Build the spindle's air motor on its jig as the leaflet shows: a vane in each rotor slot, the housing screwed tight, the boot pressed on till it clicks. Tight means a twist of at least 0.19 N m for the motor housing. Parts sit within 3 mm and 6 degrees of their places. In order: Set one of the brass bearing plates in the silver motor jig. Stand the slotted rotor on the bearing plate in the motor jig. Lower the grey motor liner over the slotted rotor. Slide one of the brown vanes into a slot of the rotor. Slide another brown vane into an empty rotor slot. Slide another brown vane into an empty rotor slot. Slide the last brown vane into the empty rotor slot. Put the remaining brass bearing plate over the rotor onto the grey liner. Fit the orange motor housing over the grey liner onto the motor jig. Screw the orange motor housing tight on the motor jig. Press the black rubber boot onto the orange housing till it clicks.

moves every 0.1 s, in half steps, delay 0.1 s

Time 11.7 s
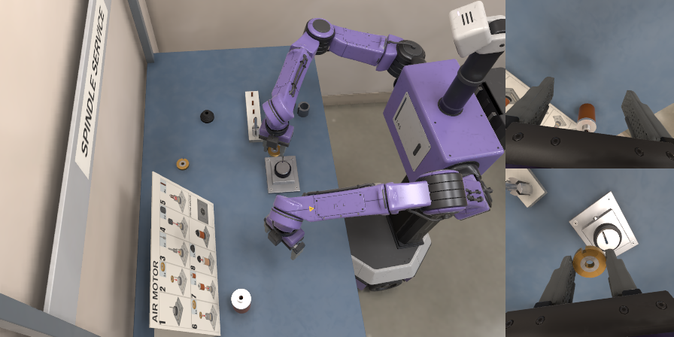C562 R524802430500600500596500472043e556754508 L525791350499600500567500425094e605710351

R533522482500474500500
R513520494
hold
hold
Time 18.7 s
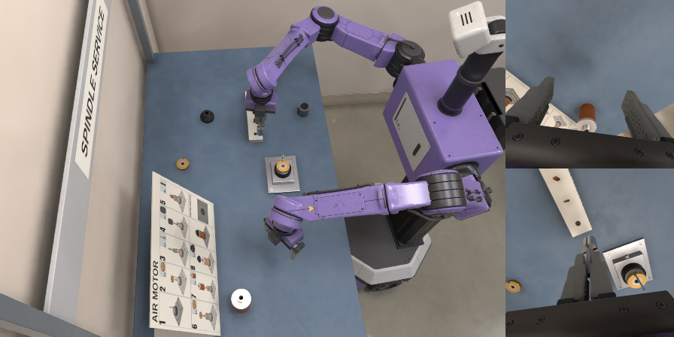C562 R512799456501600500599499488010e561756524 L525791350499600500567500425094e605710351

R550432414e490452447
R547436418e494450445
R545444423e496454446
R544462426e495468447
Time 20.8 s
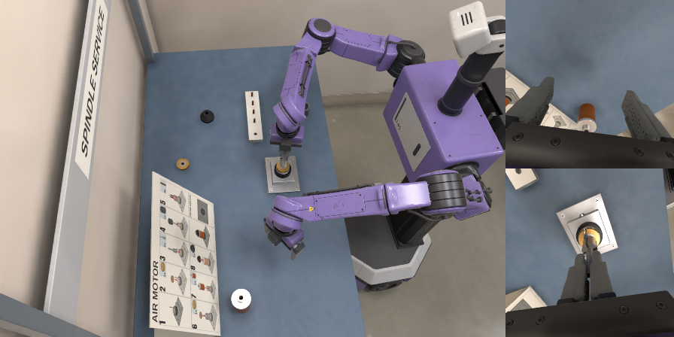C562 R530799426501600500599499488010e556752506 L525791350499600500567500425094e605710351

R500514500
hold
hold
hold
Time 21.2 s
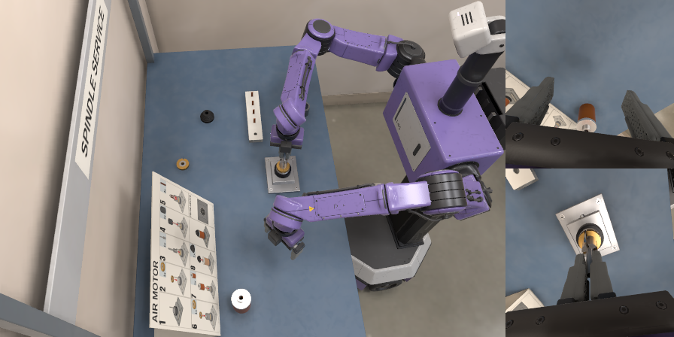C562 R530801426500600500599500488010e555753506 L525791350499600500567500425094e605710351

R501500502500500500525
hold
hold
hold
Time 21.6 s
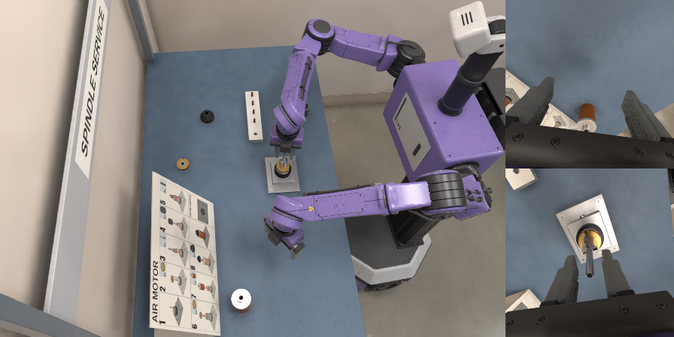C562 R530801426500600500599500488035e555753506 L525791350499600500567500425094e605710351

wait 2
R506484513
R511470532500500500530
R522470565e518492565
R531484594500498500500e528502591
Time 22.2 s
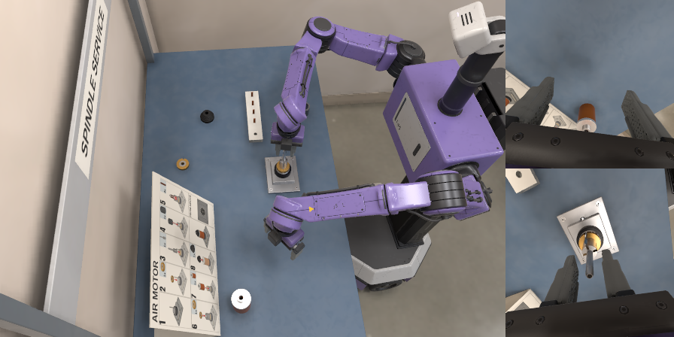C562 R531799429500600500599500488035e556751509 L525791350500600500567500425094e605710351

R536500612e538512608
R538512617499498498500e549516612
R540524616e556524608
R540532616501498497500e565530604
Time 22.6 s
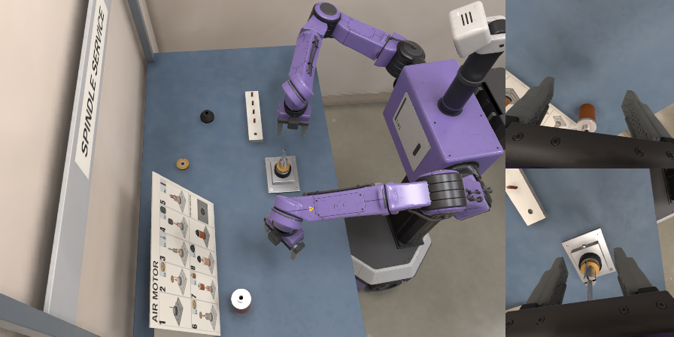C562 R536798447499600499599501489065e563753527 L525791350499600500567500425094e605710351

R539538614502498499500
R538544613502498499500
R537550611502498499500
R536556609
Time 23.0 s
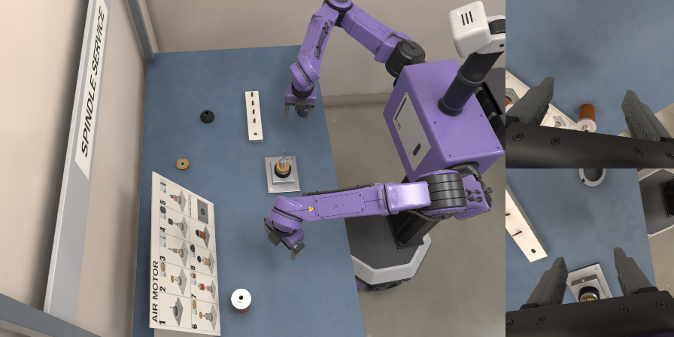C562 R543804468499600499599501490065e576758546 L525791350500600500567500425094e605710351

R536564603502498499500
R531568592
R524566568
R514558544
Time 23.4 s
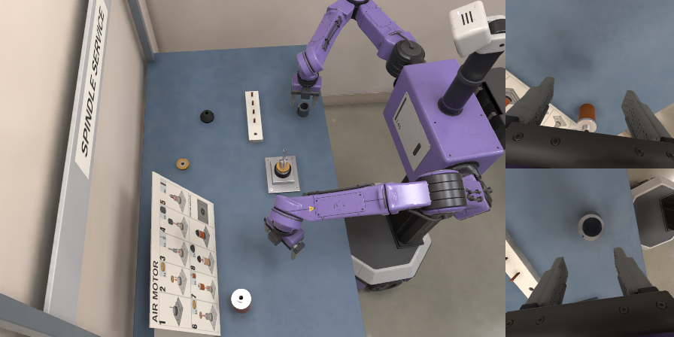C562 R550816487499600499600501491065e594763559 L525791350499600500567500425094e605710351

R508536521
R503516507
R501502502
hold
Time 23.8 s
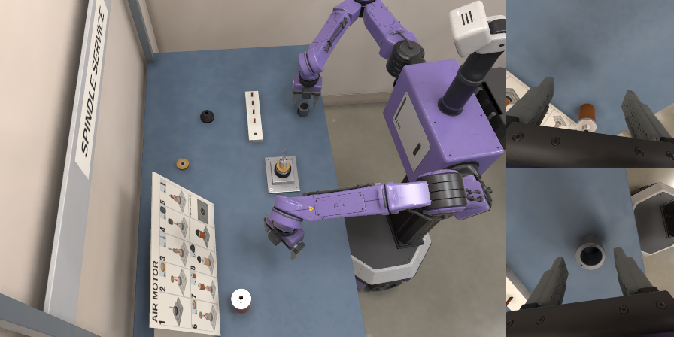C562 R552823493500600500600500491065e600765562 L525791350499600500567500425094e605710351

hold
R500512500
R499524498500498500500
R501532497
R502530499
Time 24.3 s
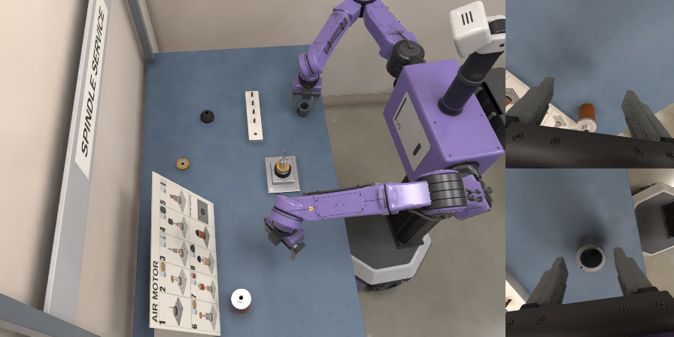C562 R552825493500600500600500491065e600765561 L525791350499600500567500425094e605710351

R502522499
R500514500
hold
hold
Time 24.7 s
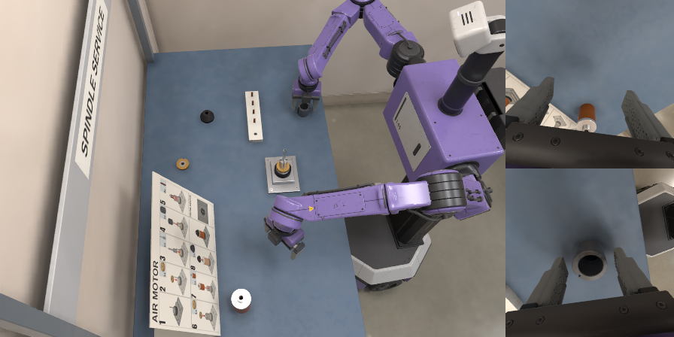C562 R552830493500600500600500492065e600766561 L525791350499600500567500425094e605710351

hold
R500498500500500500460
R500498500500500500460
R500500500500500500460
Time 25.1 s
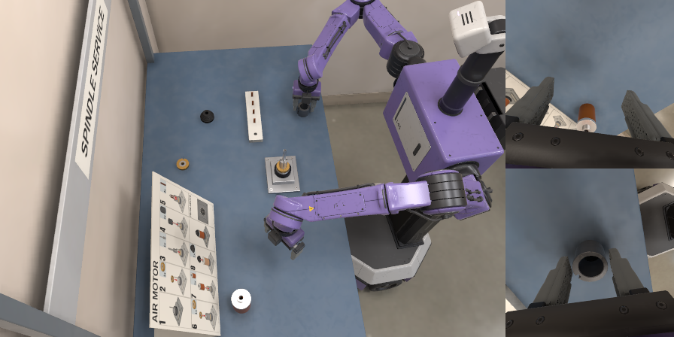C562 R552830493500600500600500492043e600766561 L525791350499600500567500425094e605710351

R500500500500500500490
R500500500500500500490
R500500500500500500490
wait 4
R497478490500508500500
R492454475500520500500
R484430448500542500500
R475418424502562499500e417488460
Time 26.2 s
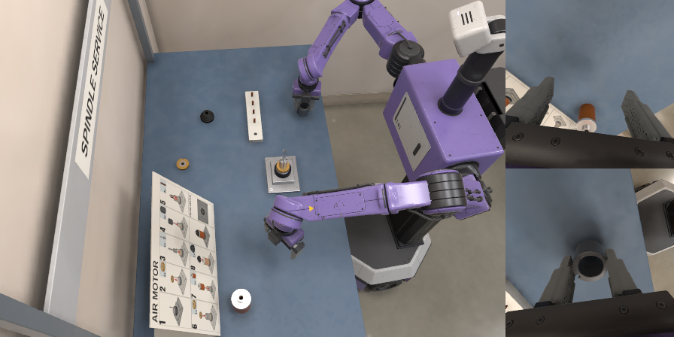C562 R551827491500600500599500487043e598765561 L525791350499600500567500425094e605710351

R469416406502576499500e402478443
R467420398500582500500 Le499504494
R467424398498586501500
R470426399498586501500
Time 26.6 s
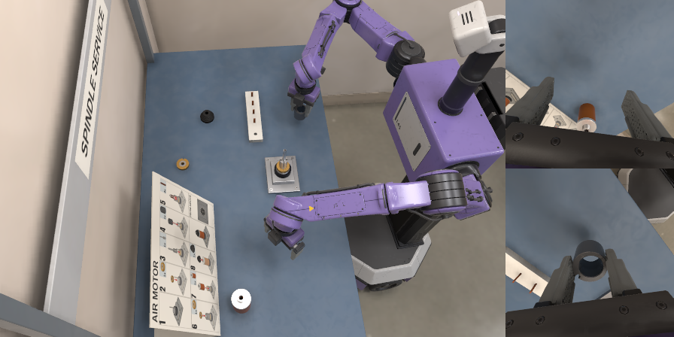C562 R546812476500600501584500446043e582761551 L525791350499600500567500425094e605710350

R470426399498586501500
R469426397498586501500
R467426398498586501500
R465426399498586501500e465428404
